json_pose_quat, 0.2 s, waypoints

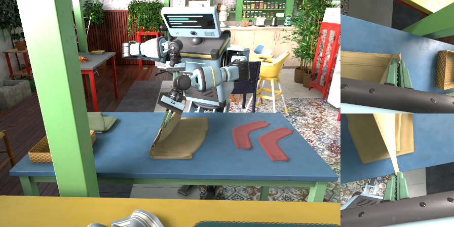R 336 -23 247, -7 -3 -100, 48 -87 -1, 2. L 736 142 167, 54 -16 -83, 32 -87 38, 3. Base. Camera 1630 730 663, -79 -49 -38, -52 85 -2
{"right": {"position": [0.336, -0.023, 0.247], "rotation": [0.004, 0.968, 0.250, -0.036], "gripper": 0.002}, "left": {"position": [0.736, 0.142, 0.167], "rotation": [0.146, 0.932, 0.213, 0.256], "gripper": 0.003}, "base": [0.000, 0.000, 0.000]}

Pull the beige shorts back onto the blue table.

{"right": {"position": [0.350, -0.048, 0.265], "rotation": [0.011, 0.967, 0.253, -0.041], "gripper": 0.000}, "left": {"position": [0.744, 0.126, 0.176], "rotation": [0.136, 0.932, 0.214, 0.260], "gripper": 0.000}}
